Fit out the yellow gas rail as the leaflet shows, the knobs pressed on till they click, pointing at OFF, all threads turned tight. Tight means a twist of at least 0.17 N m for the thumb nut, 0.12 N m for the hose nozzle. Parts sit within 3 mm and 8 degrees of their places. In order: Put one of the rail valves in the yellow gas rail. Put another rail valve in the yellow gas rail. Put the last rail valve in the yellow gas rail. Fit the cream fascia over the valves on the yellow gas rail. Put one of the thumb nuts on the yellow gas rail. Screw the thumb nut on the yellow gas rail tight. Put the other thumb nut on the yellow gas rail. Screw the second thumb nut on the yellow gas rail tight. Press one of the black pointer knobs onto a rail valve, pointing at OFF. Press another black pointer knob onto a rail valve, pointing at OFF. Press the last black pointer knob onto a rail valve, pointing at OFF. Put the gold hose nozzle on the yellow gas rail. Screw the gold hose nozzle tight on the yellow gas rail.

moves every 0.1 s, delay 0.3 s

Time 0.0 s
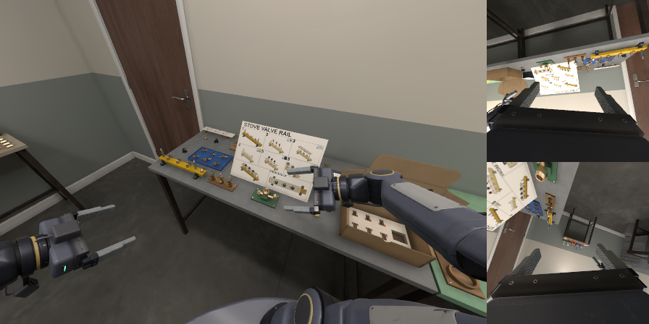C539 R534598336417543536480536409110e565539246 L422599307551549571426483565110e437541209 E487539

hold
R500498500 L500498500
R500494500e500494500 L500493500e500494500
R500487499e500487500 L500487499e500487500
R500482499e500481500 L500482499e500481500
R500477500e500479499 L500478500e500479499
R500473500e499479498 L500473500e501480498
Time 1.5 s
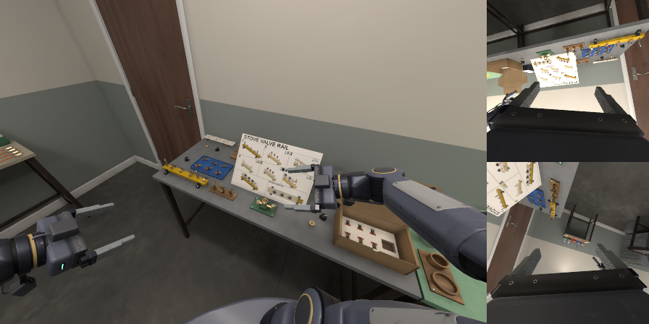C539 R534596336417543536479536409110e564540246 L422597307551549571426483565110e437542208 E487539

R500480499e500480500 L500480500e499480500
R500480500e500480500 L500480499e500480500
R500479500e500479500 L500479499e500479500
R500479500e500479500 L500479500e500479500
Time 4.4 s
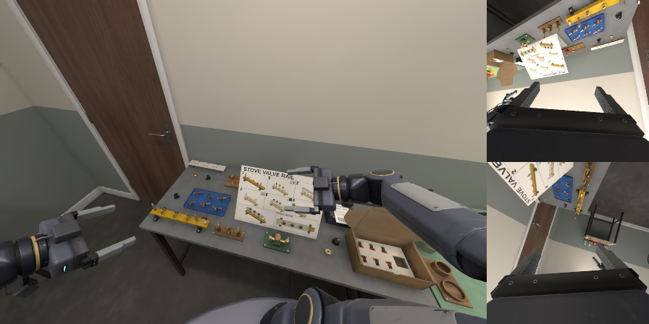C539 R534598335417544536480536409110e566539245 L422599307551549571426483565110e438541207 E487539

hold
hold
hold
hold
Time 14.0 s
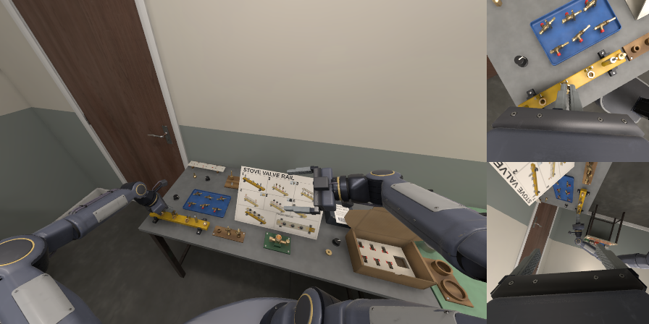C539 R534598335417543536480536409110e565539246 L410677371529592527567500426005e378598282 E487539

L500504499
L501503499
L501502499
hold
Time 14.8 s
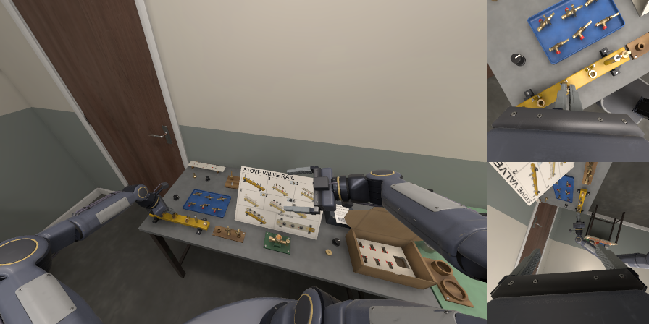C539 R534598335417543536480536409110e565539246 L410680371529592527568500426005e378600283 E487539

hold
hold
hold
hold
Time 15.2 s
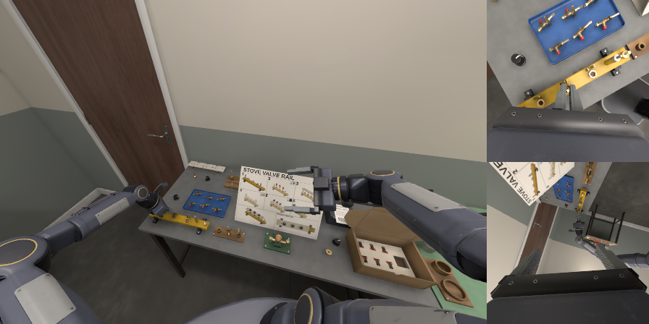C539 R534598335417543536480536409110e565539246 L410680371529592527568501426020e378599282 E487539

hold
hold
hold
hold
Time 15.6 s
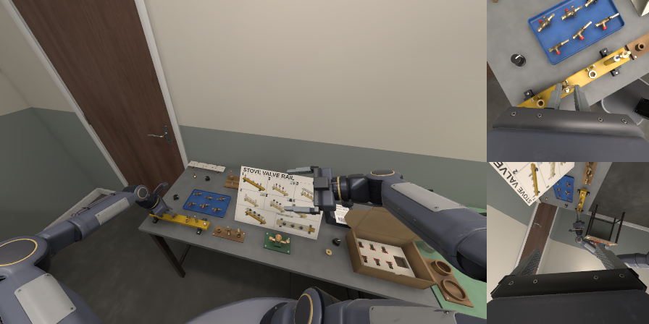C539 R534598335417543536480536409110e565539246 L410680371529592527568501426024e378600282 E487539

hold
L500499500
hold
hold
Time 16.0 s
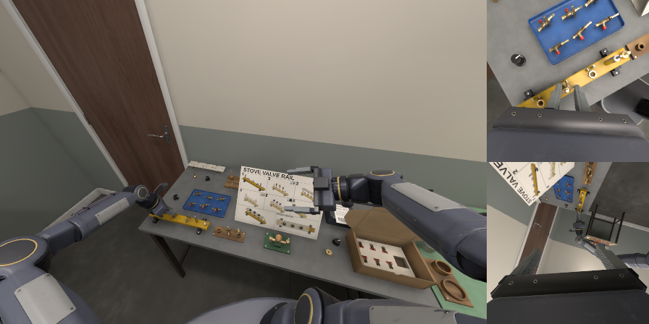C539 R534598335417543536480536409110e565539246 L410680371529592527568501426024e378600282 E487539

hold
L500496499
L501492499
L503487499500500501500e501495499
L507483500501501504504
L515481500503501507500
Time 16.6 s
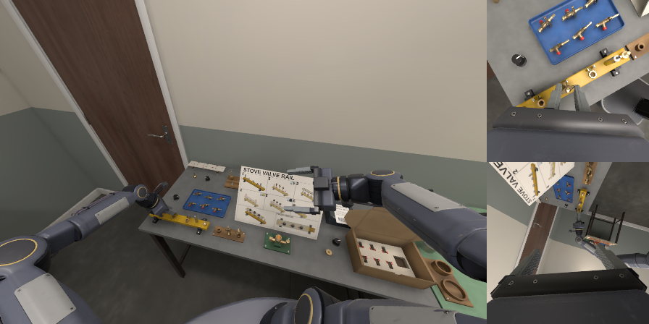C539 R534598335417543536480536409110e565539246 L411678371529592527568501426024e378599282 E487539

L524481498504501509506
L534487494503502509500
L544492490502504508500
L551497485501505504500e518483511
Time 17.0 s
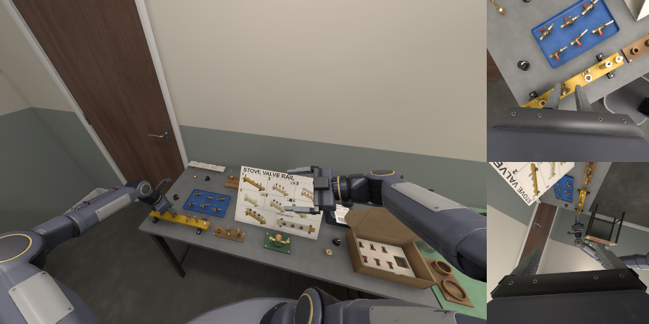C539 R534598335417543536480536409110e565539246 L417671371521593530566509426030e382590283 E487539

L555500481500506501500e515490511
L556504479498507498500e514496513
L556505479497509496500e514501515
L559505479496512495500e512508518
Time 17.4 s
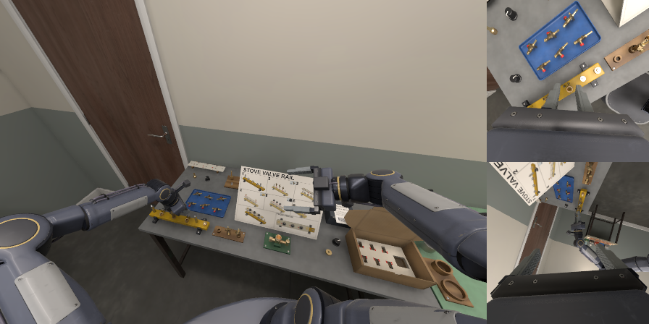C539 R534598336417543536480536409110e565539246 L440670364517594530559515421030e389582287 E487539

L558505482496515494500e511515521
L555508485496517493500e510522522
L550509488497516493500e509526521
L540509490498514493500e508524518
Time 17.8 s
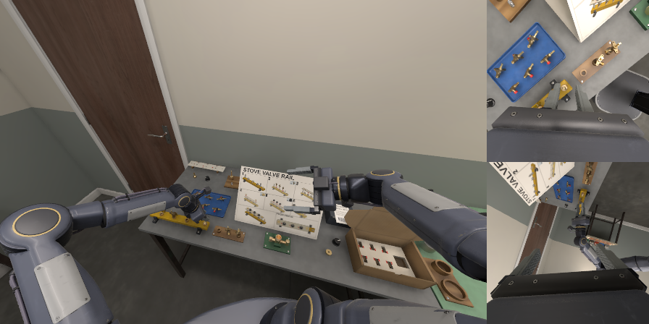C539 R534598336417543536480536409110e565539246 L463672357527594522546507411030e395585295 E487539

L529509492498511494500e507520514
L517507495499506497500e505514509
L508505497500503499500
L502503499
